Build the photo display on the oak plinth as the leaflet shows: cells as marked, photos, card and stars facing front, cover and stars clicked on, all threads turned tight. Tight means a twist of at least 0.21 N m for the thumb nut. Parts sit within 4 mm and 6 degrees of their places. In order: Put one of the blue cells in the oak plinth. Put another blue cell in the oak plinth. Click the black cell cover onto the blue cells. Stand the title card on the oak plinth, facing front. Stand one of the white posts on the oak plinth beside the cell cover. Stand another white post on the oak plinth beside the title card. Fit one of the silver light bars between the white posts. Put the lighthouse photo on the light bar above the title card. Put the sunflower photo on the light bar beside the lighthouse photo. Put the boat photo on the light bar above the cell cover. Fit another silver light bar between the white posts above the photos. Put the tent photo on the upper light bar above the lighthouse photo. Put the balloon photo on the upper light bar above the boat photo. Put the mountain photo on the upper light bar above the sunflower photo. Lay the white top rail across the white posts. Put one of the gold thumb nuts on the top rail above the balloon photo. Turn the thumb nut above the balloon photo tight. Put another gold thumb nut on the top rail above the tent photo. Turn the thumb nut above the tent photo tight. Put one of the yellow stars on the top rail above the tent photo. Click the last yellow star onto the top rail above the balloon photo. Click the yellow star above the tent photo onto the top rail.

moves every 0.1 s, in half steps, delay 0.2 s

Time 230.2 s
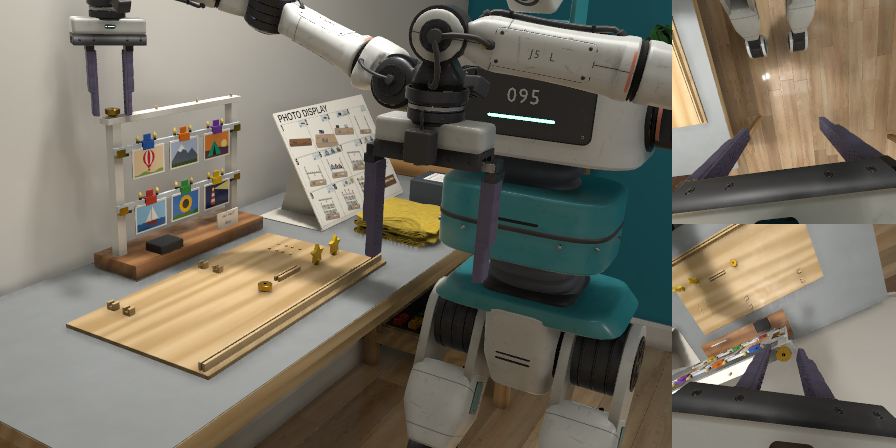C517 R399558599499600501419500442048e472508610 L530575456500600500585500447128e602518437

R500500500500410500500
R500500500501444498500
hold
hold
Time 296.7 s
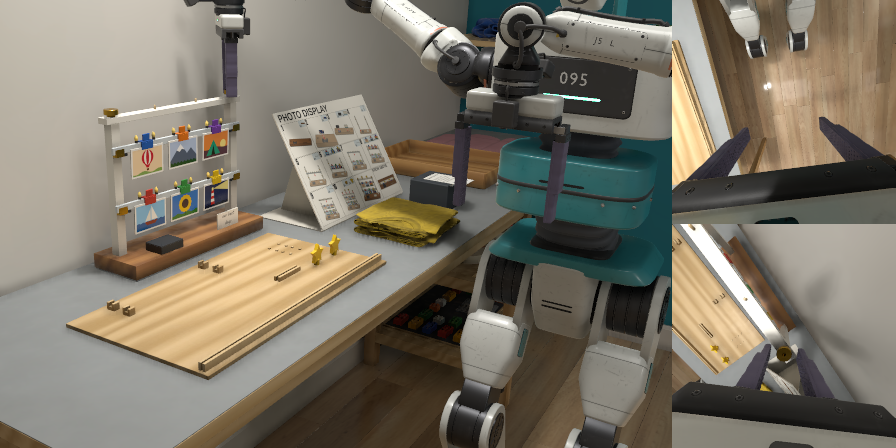C517 R445559672500600501476500597048e520499675 L566575513500600500585500447128e638518495

R500500500500422500500
R500502500500406500500
R500500500501404498500
R500500500501402498500
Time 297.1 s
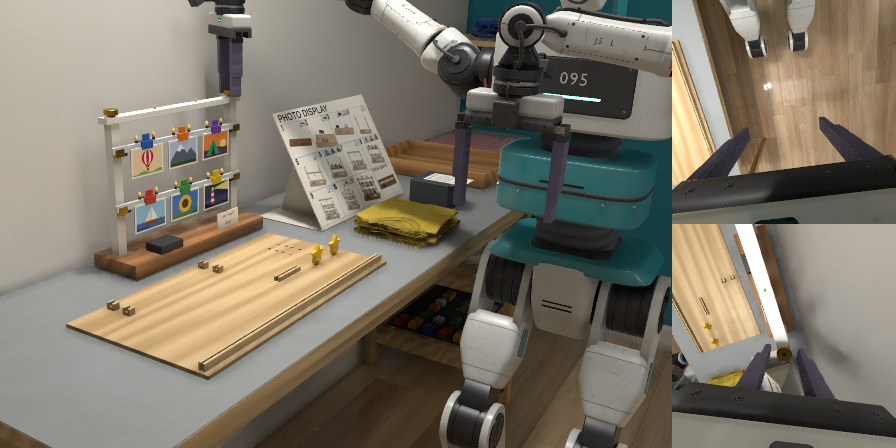C517 R445558672499600501440499580048e520500676 L566575513500600500585500447128e638518495

R500500500501402498500
R500500500499404497500
R500500500499404497500
R500500500500404500500
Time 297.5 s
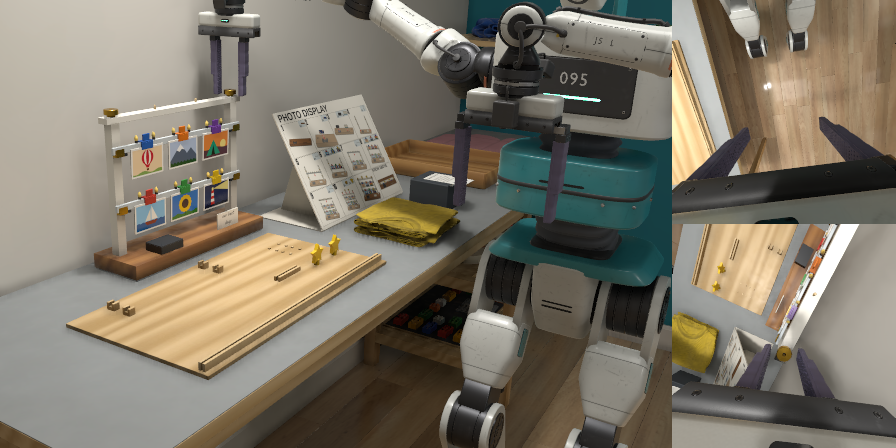C517 R445558672500600501400500508048e519504678 L566575513500600500585500447128e638518495

R502500501500404500500
R502500501501404498500
R498502499501402498500
R498502499501402498500
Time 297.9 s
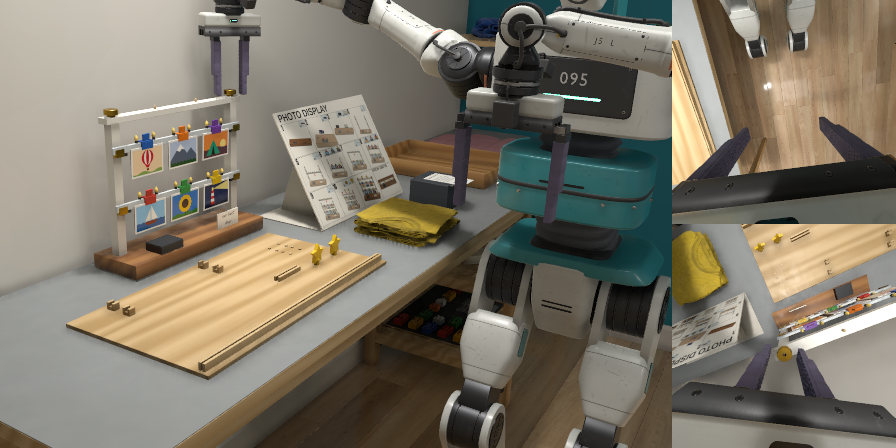C517 R445558672500600501421500439048e518506679 L566575513500600500585500447128e638518495

R500500500500410500500
R502498501500446500500
R500500500500482500500
hold
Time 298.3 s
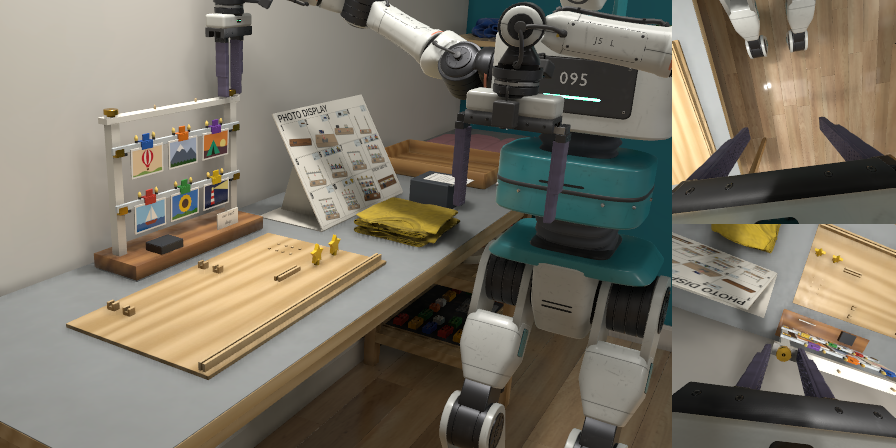C517 R445558672499600501468500405048e518508679 L566575513500600500585500447128e638518495

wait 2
R500498500500500500460
R500498500500500500460
R500500500500500500460
R499500502
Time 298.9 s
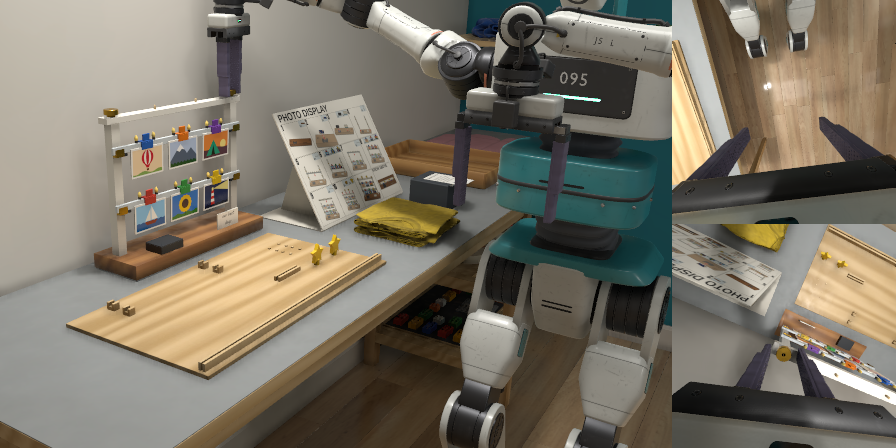C517 R445558672499600501471500404048e518508679 L566575513500600500585500447128e638518495

R499500502500500500469
R500500500
hold
hold
